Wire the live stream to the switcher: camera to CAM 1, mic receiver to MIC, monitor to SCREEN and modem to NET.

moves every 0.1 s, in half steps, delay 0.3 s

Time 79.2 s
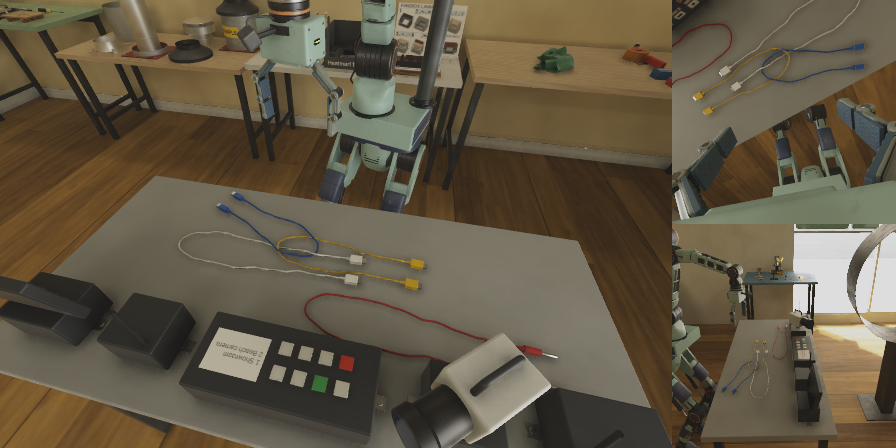C547 R481574389500600499411500546138e520488466

hold
B504500504
B516499515
B531498529
B545497541
B554497550
B556497553
B555498552
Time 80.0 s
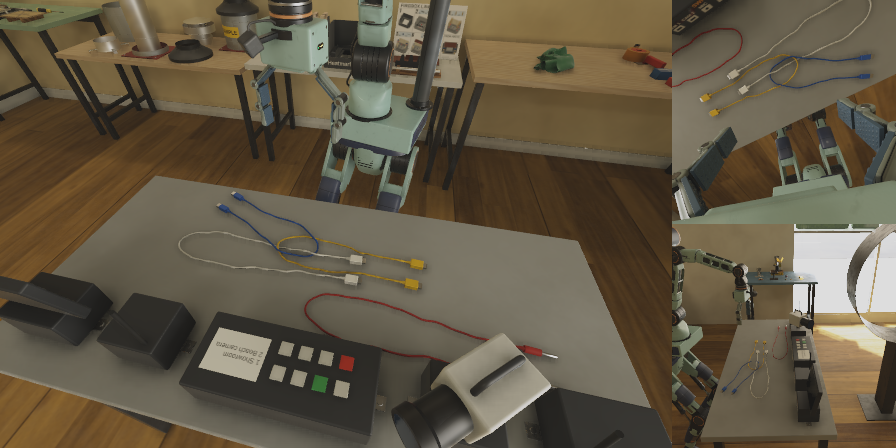C547 R483574382500600499409500542138e518488460

B548498545
B537498534
B522498521
B508499508
hold
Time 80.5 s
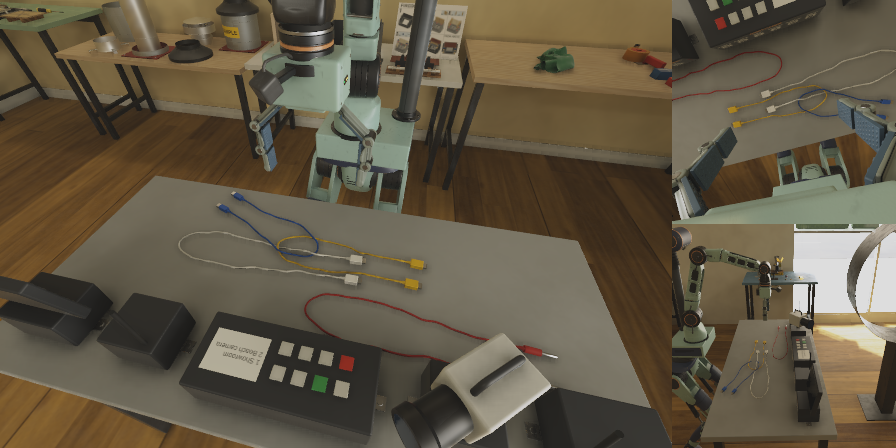C547 R492574346500600500403500524138e511488432

hold
hold
hold
hold
R502502500500498500500
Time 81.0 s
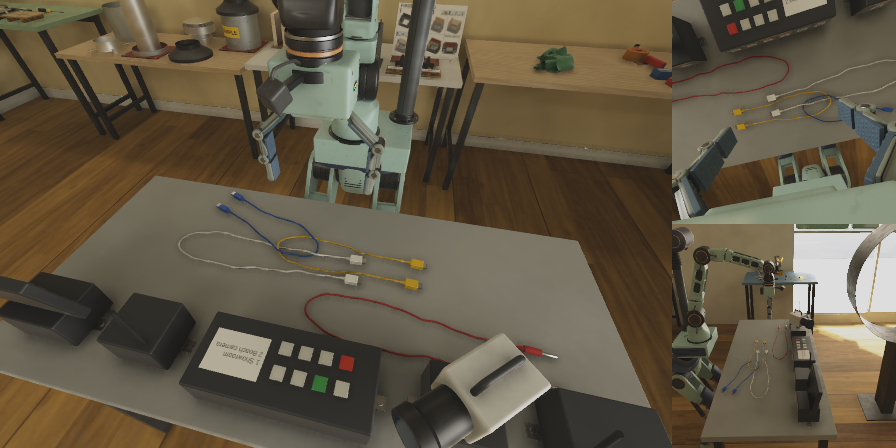C547 R494574342500600499402500521138e511488427

R507514495500492498500
R516530489499482496500
R526548483499472494500
R537566481497462492500
R548580482494452491500
R554590485492446489500e486512468
R561600487490440488500e481514463
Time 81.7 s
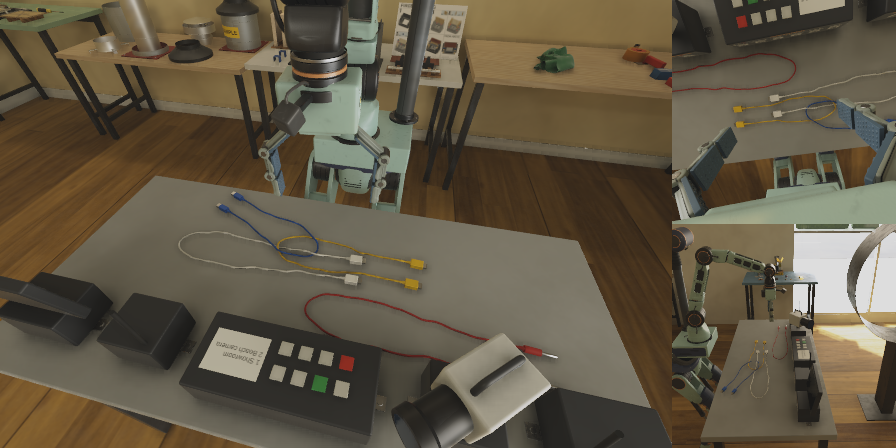C547 R497580340503600499400503508138e511488424

R566602493487438486500e481518461
R573602500485436484500e481520459
R574598507483438485500e479522461
R571590514483442485500
R570582518482444487500
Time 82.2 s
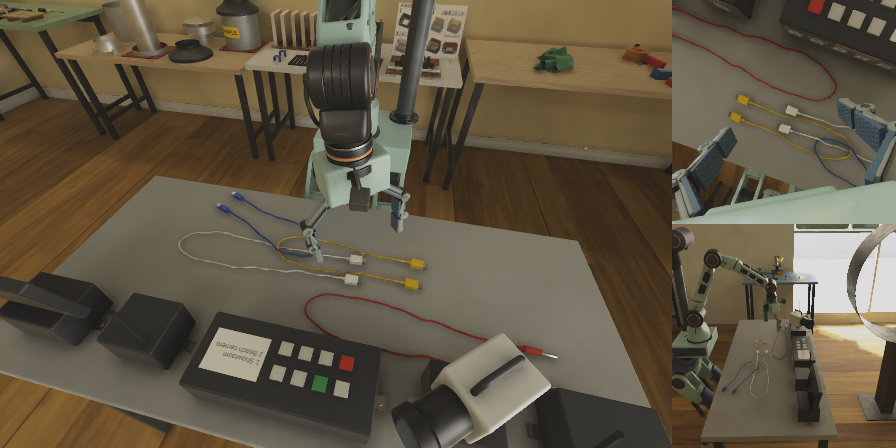C547 R510603336512599497408510463138e507492414

R565570521480448489500
R557556523480456489500
R546544522482464491500
R538534520486470492500e483514483
R529524517489478496500
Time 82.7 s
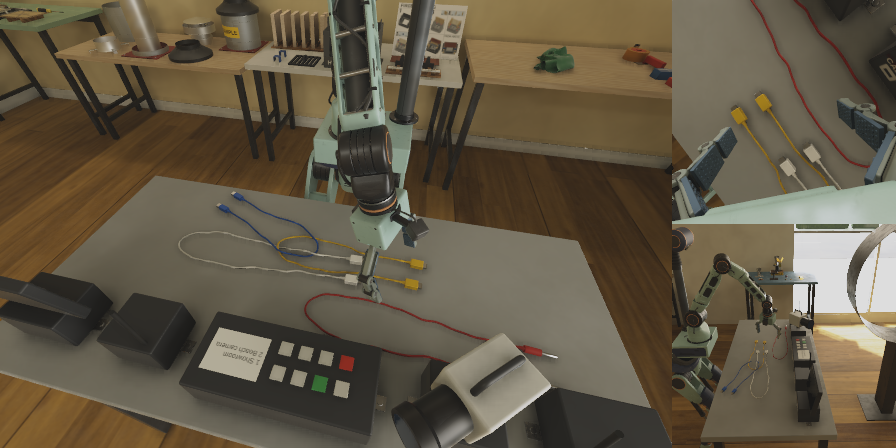C547 R532629339528596493448509415138e501499403

R520514511491486497500
R509506505496492499500
hold
hold
R500500500
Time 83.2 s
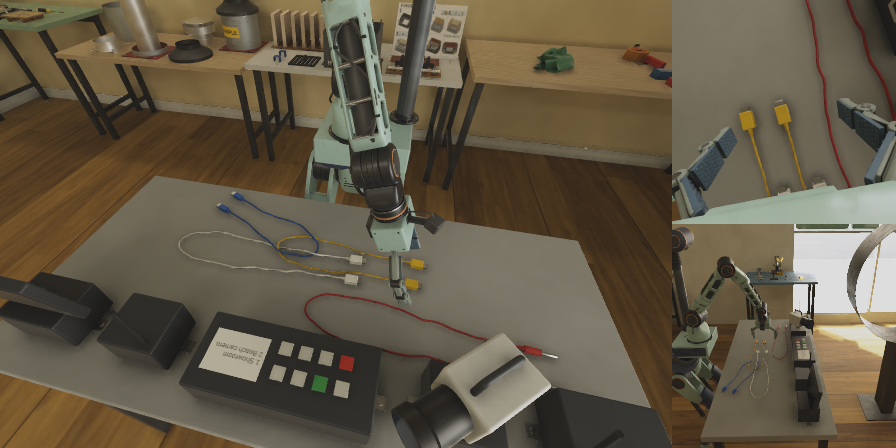C547 R541638344535593489471500404138e497502399

hold
R500502500500500500460
R502504500500500500460
R502506500502500500460
R502506500502500500460
R502506500500500500460
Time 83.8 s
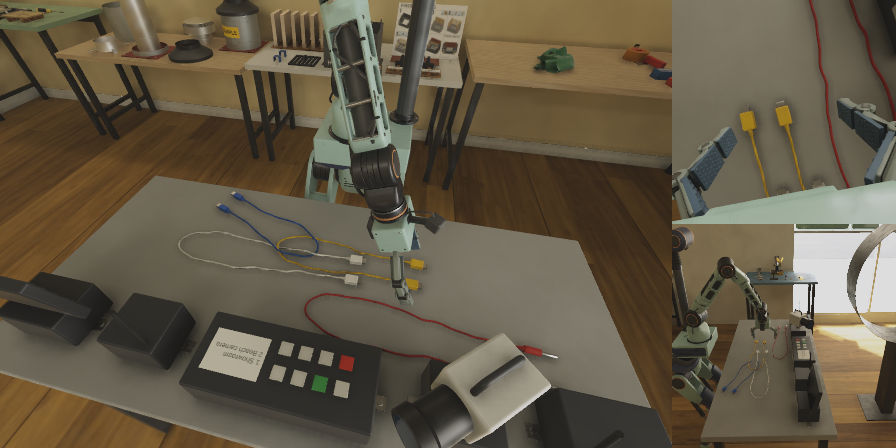C547 R542638344536593490473500404138e497502399

R502506502500500500460
R504508501500498500460
R502508500500498498465
R502512500
R500518500
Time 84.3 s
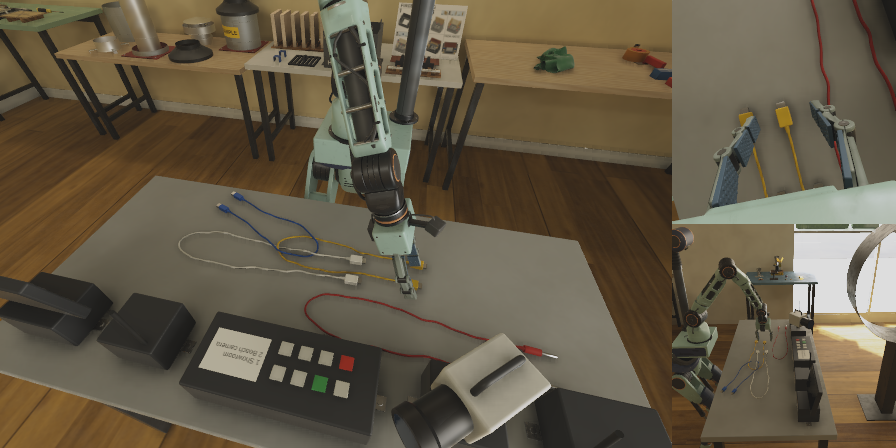C547 R542640344536593490473500404070e497504397

R500522500
R500518500
R500514500
R500514502
R500516502502500502490
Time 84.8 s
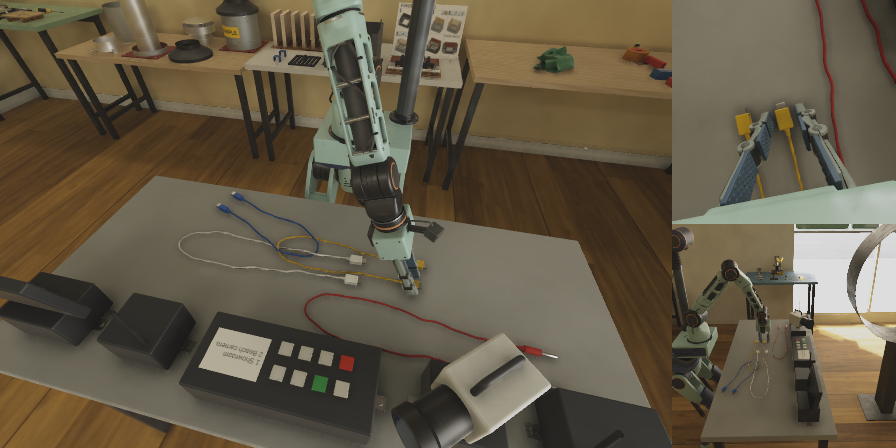C547 R543644344537592491474501404035e495507394

R500516502502500502490
R500516502502500500490
R501516504502500500471
R501516506
hold
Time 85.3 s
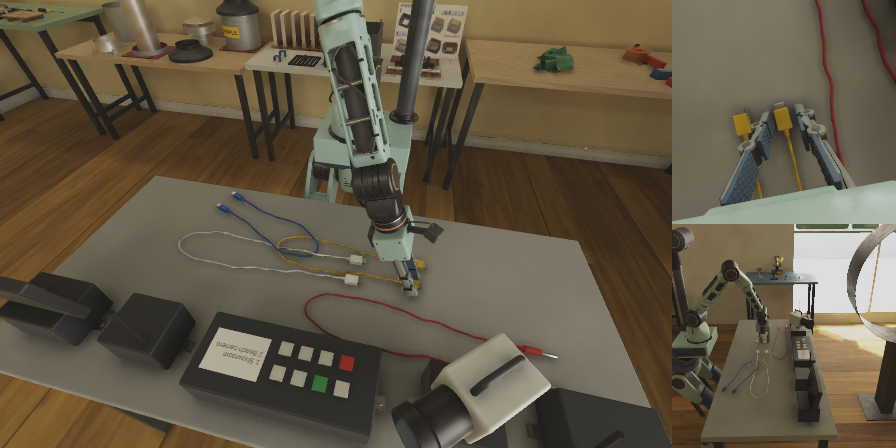C547 R542644344536593489473499404029e495507394

hold
hold
hold
hold
R496494503502506500500
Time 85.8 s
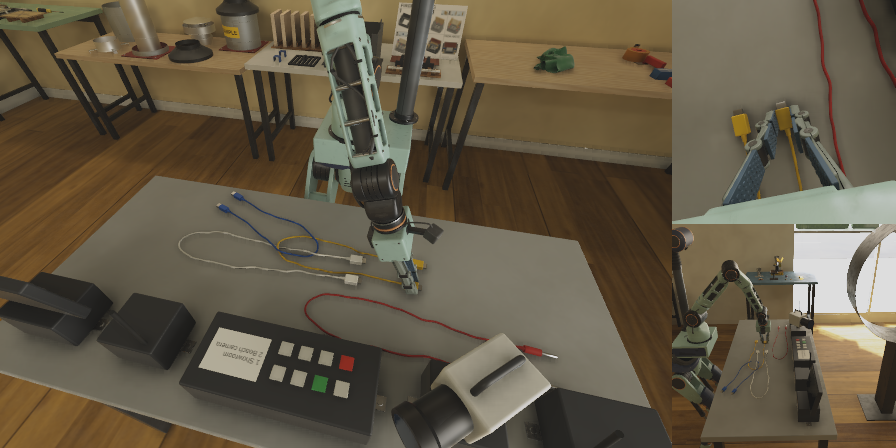C547 R542645343536592489473499404020e495507394

R492470499502514500500
R482450489500534500500
R473448484502554500500
R463462476502564500500
R454476467500568502500
R449492464500570502500
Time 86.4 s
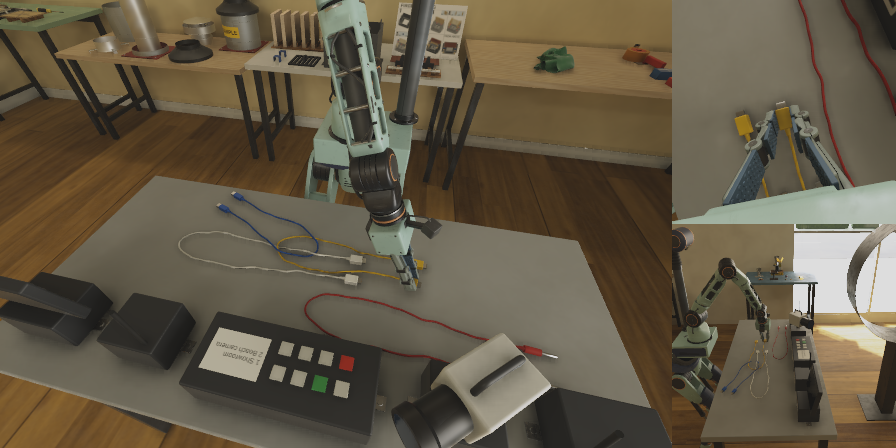C547 R540639343535593485461500408020e496502399

R449502464500570500500
R449510462498570502500
R451516462500570502500
R458520457500570502500
R463520448500570502500
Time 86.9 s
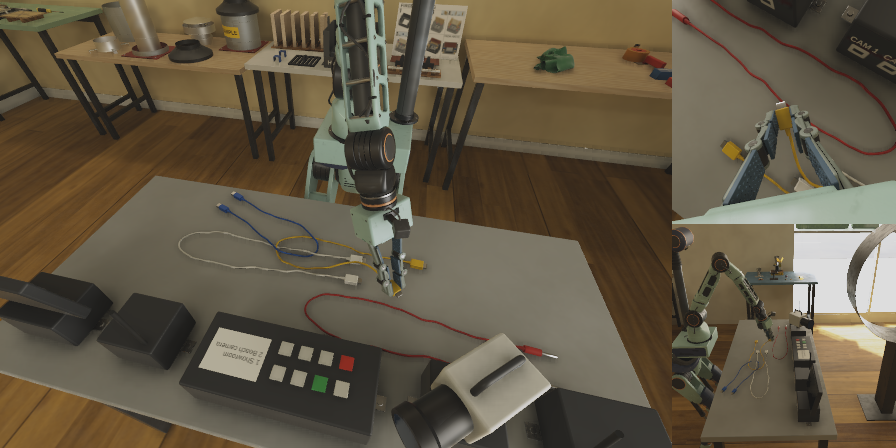C547 R528633335520593468414501449020e505496406

R471518440498560502500
R481512434498546502500
R486508444498526502500
R491506457e535528478
R494504479e514514487
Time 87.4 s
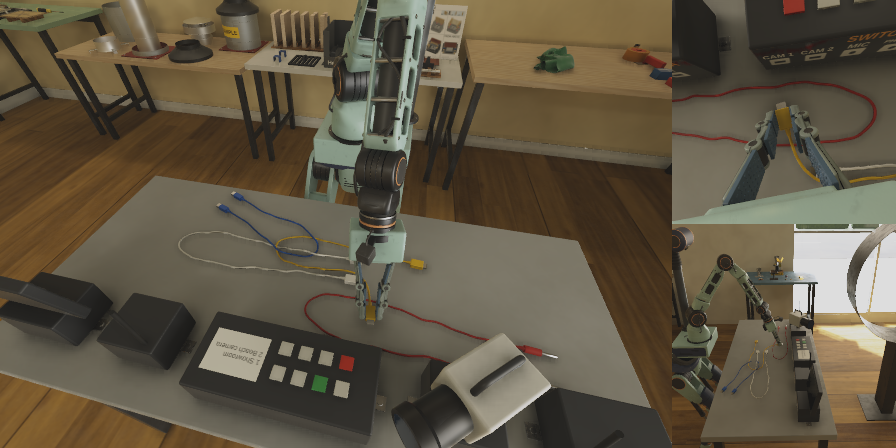C547 R518637323499593463400501505020e527502399

R499502494500500500500e501504496
Re498500500
hold
R500500500
R501494494
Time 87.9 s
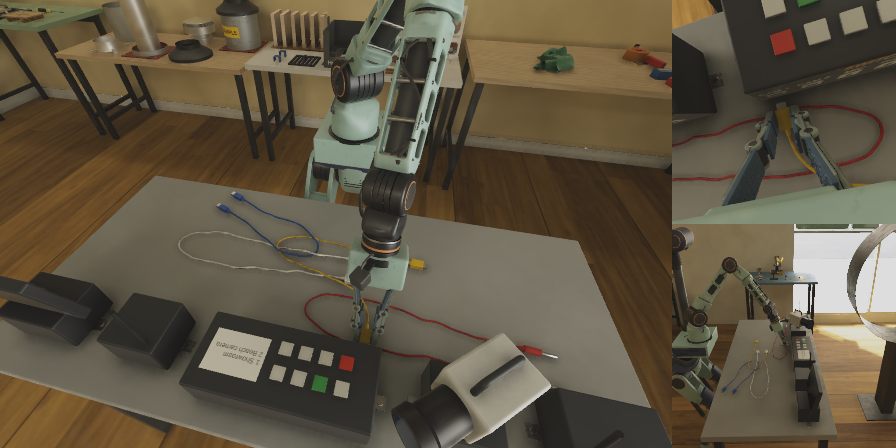C547 R515639312492592463402500521020e537508394

R500490486
R499494484
R500500486
R497500482
R494500477
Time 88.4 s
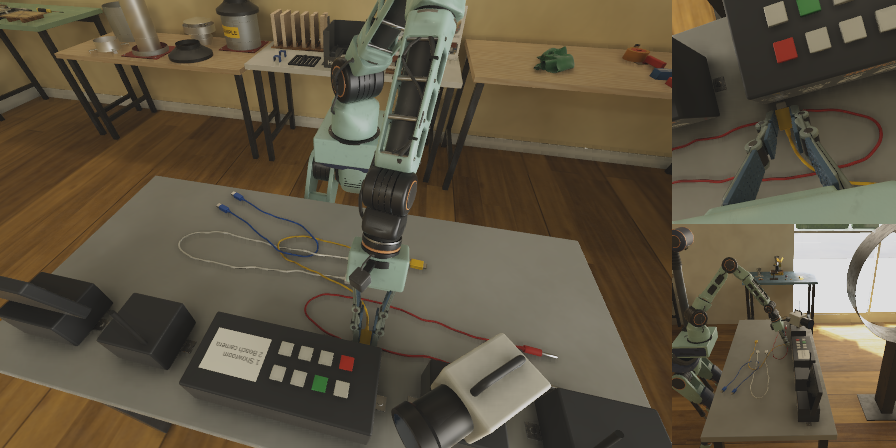C547 R515638311492592463402500522020e537509394

R493502471496500501500
R492502465
R492502467492502503500
R492502467
R494502475492500501500
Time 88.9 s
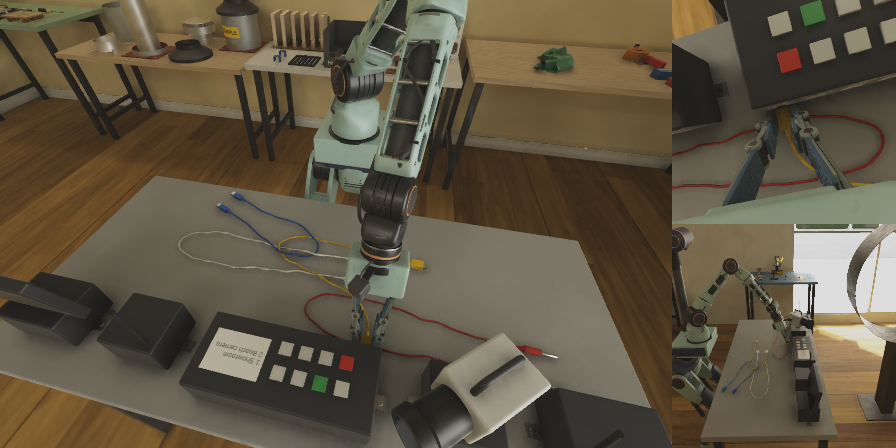C547 R515638308493593464402501521020e538511392

hold
hold
R496500489496502501500
R500500502498502500500
R501500504
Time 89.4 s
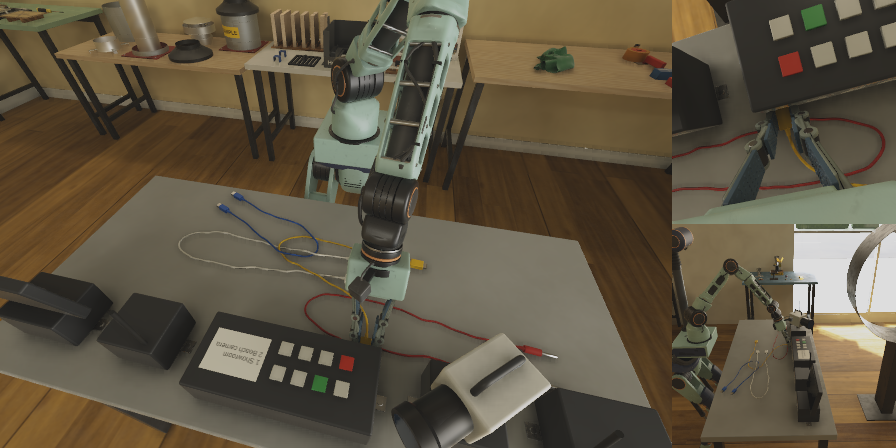C547 R515638307492593463402500521020e538511391

hold
hold
R499500504502500500512
hold
hold
hold
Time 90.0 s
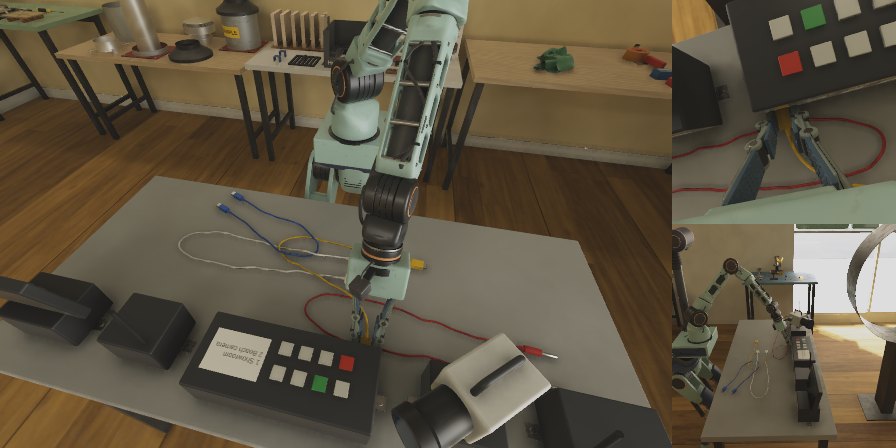C547 R515638307492592462402500522020e538510392

hold
hold
R503488506
R509466519500498500500
R522456543500482500519
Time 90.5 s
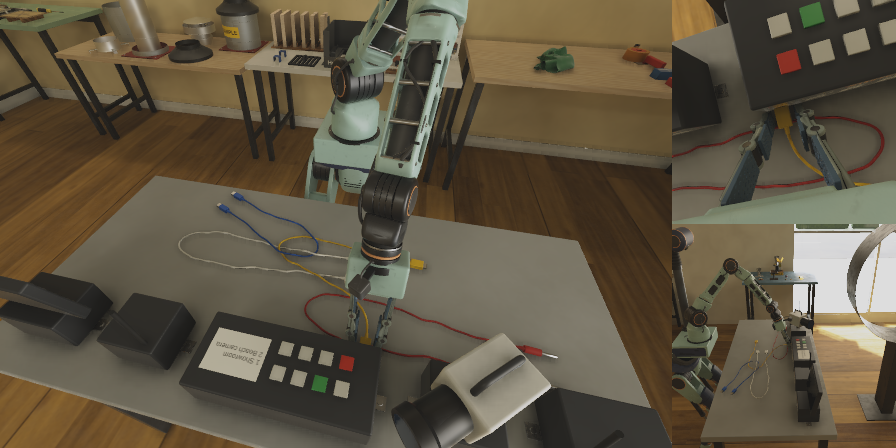C547 R514638308492593463402500522032e538510392

R536464567500454498500
R546476581500434498500
R553486586500426500500
R558494587502422500500
R557498585502420500500
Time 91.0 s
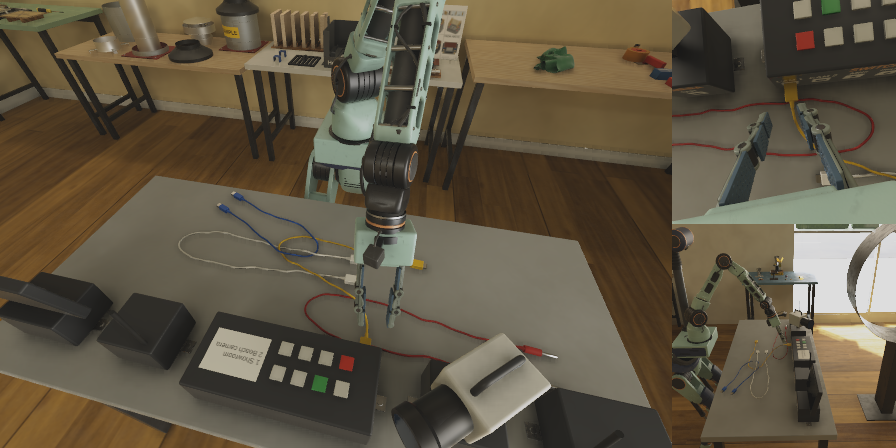C547 R520630318501592462400500499047e532501401

R557500585502420498500e449486523
R559506585502420498500
R559516581502424498500
R551526574502428498500
R543532560502442498500
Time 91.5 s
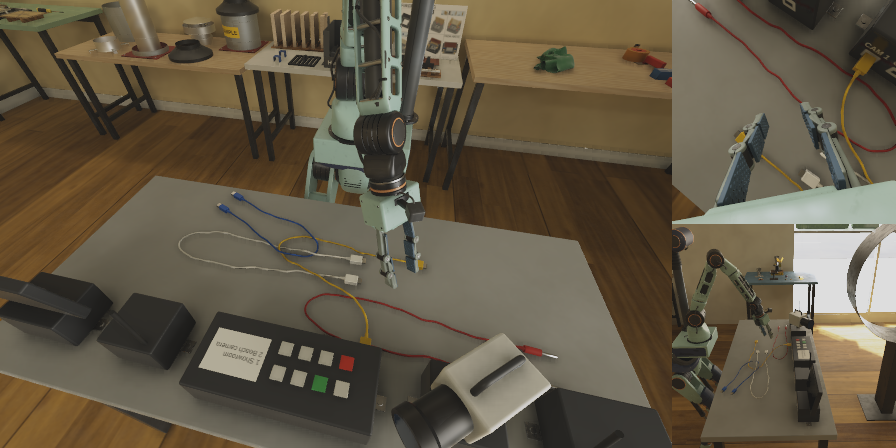C547 R536628342525593471426499433051e512493412

R529534542502464500500
R517524526502482500500
R506510511
R500502502
hold
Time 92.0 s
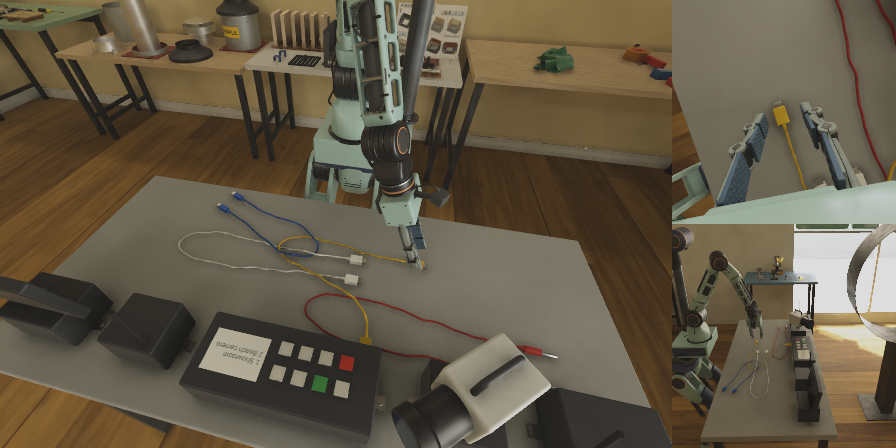C547 R547636358536593488468500405051e506495408

hold
R500514500500500500484
R500526502
R500530502
R500526500
R500520500
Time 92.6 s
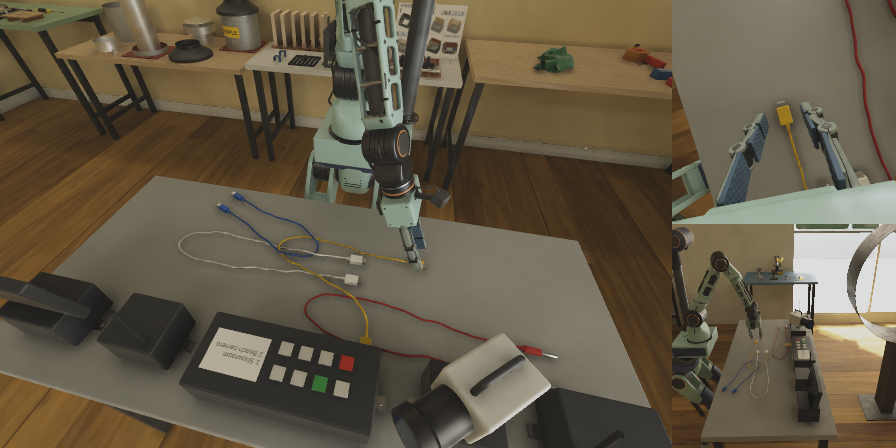C547 R547637359536593489470500405050e505496406

R500516500
R500510500
R500506500
hold
hold
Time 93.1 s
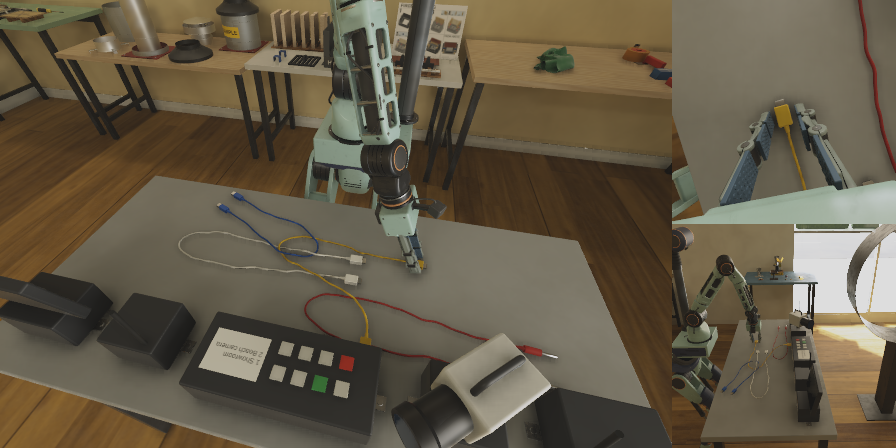C547 R547644359536593489470500405035e502501400

hold
R500504500502498500465
hold
hold
hold
hold
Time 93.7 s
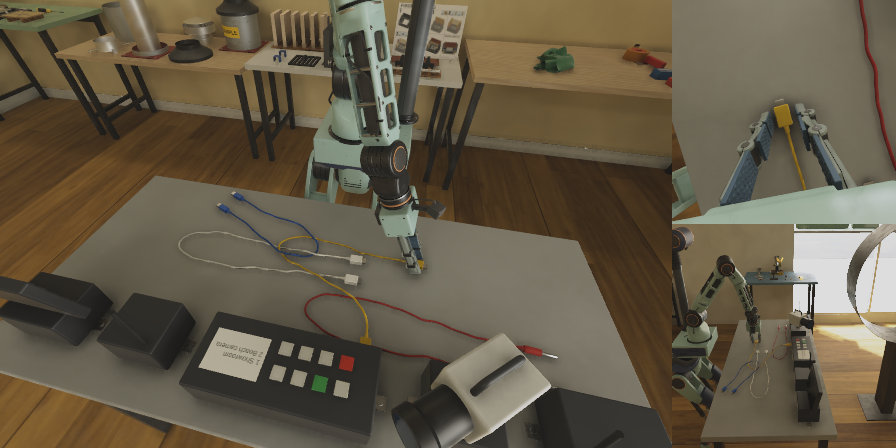C547 R547644359536593488470500405033e501501399

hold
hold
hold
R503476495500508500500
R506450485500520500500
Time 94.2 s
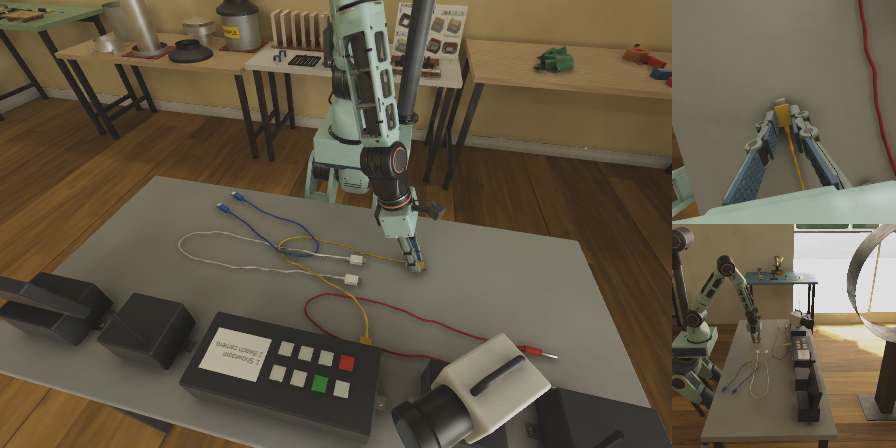C547 R547645358536593489470500404020e502501399

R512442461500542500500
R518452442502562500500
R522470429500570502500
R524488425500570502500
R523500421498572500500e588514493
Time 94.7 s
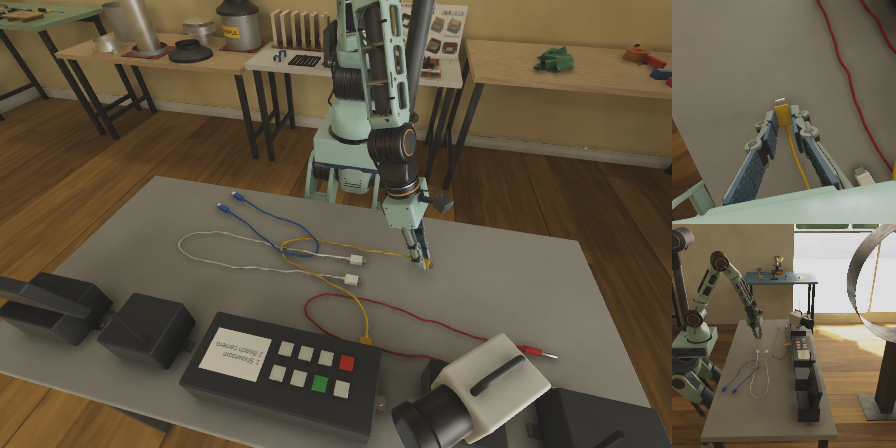C547 R549635353533593481449500414021e508496407

R523508421498570500500e598524489
R525512419498572502500e616536488
R524518413498578502500e636554489
R517522408498576502500e640572488
R506520406496570501500e625584484
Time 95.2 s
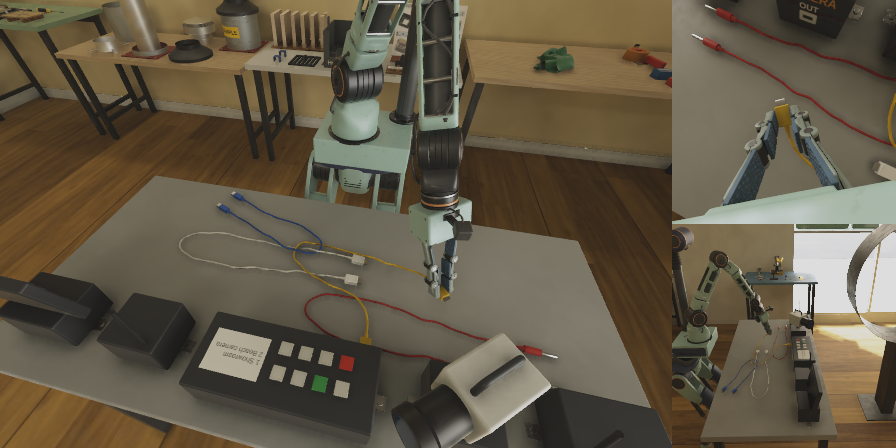C547 R555633332515593466407501463020e531497408

R496514417496552501500e586576479
R491510435498526500500
R491506459
R495504481
hold
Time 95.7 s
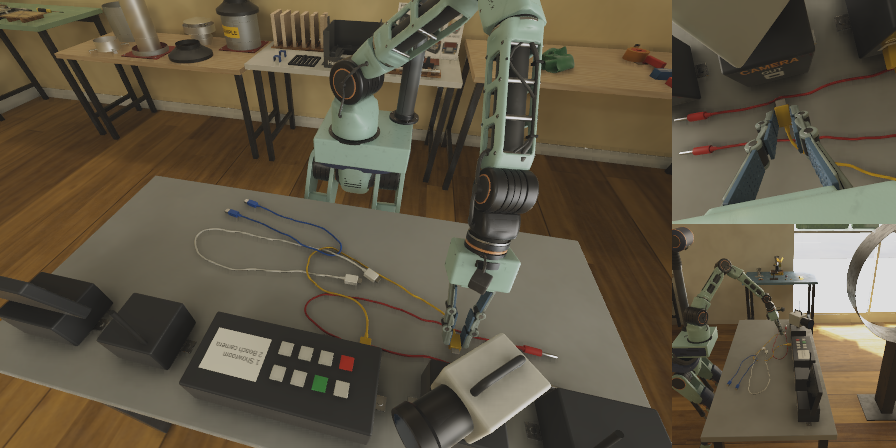C547 R557637308492593463402500521020e562516403

hold
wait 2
R497500492
R495498485
R497500482
R497500484
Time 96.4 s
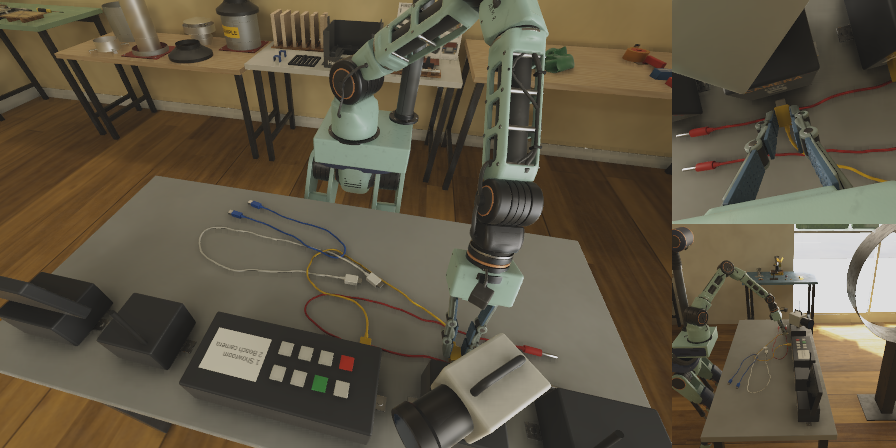C547 R556638305492593463402500521020e563519400

R497500482498502500500
R496500478
R493498473496500501500
R492500465
R492500463492500499500
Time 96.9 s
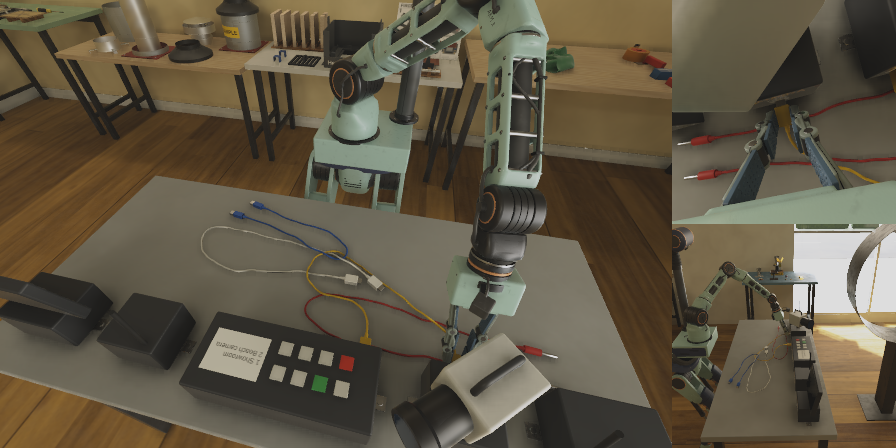C547 R556638301492593463402500522020e562521397

hold
hold
R496500478492502501500
R498500490494502501500
R497500492
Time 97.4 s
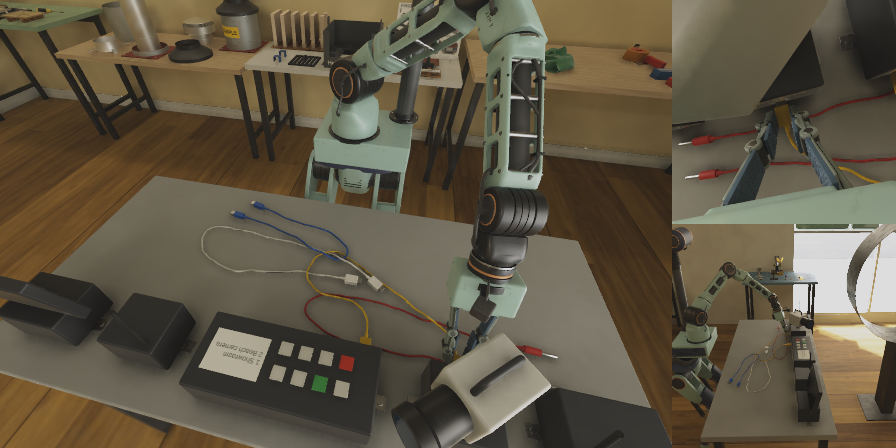C547 R556638300493593465402500521020e561522396

R497500492
hold
hold
hold
R496500490
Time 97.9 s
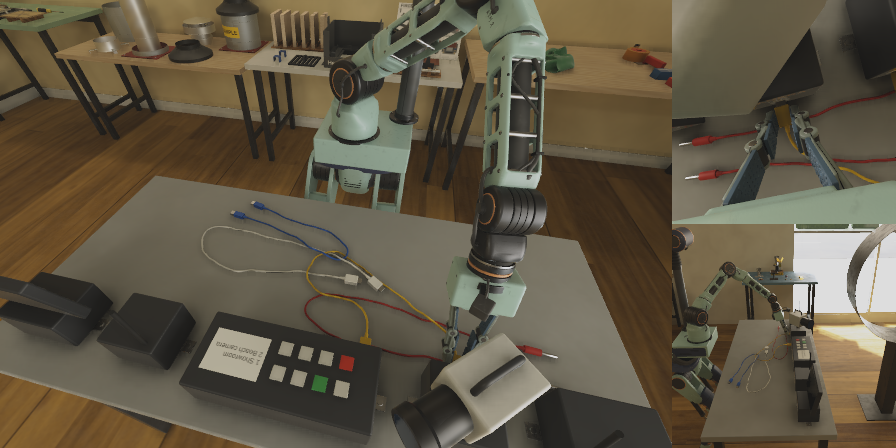C547 R556638301492593464402500521020e562521396

hold
hold
R499500492
hold
R499498492
R497498492
R495498493
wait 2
R495500493
R495502493
hold
R494502491
R497504492
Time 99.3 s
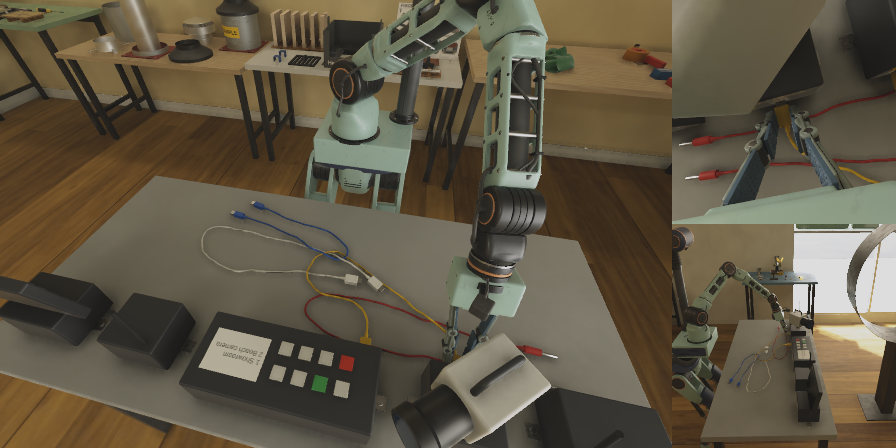C547 R556638301493593463402501521020e562521396

R499504492
R499502492
R501502492
hold
R501500492
R503498491
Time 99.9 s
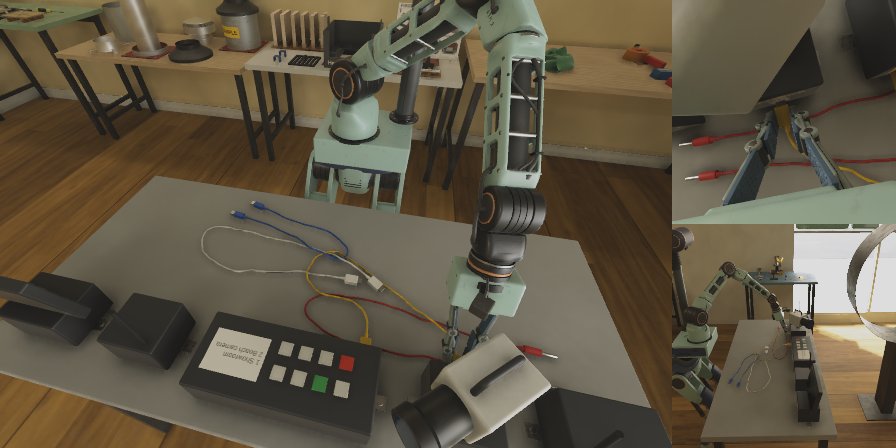C547 R556638301492593463402500522020e562521397

hold
R501496492
hold
R499494492
hold
R497492492
R495492493
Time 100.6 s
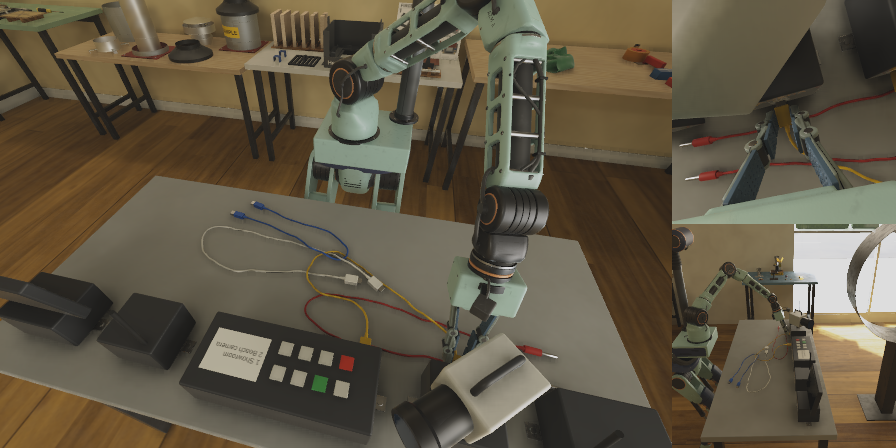C547 R556638300492593464402500522020e562521397

R493494493
hold
R490494492
hold
R488498492
hold
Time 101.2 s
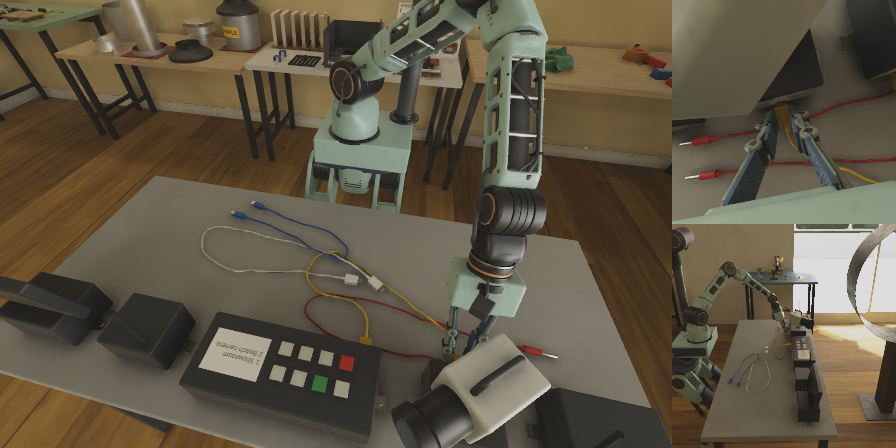C547 R556638300493593464402501521020e561521396

R488500492
R488502492
R489504494
R491504493
R490506492
R493508493
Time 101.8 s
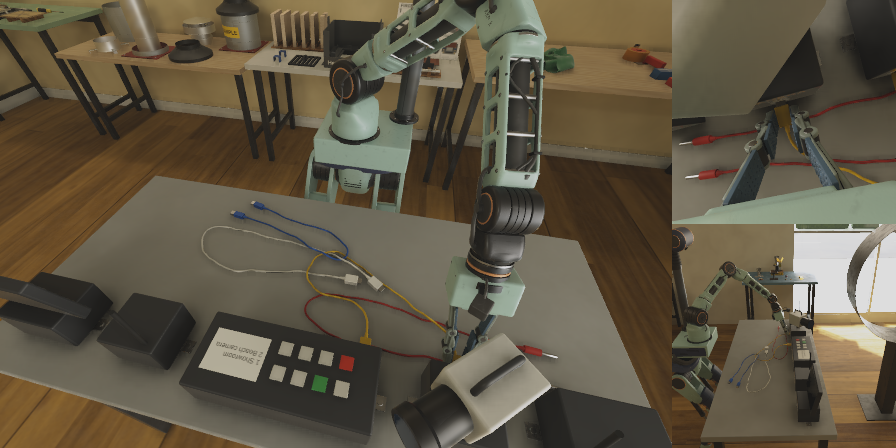C547 R556638301493593463402501521020e561520396

R495508493
hold
R497508492
R501510492
R501508492
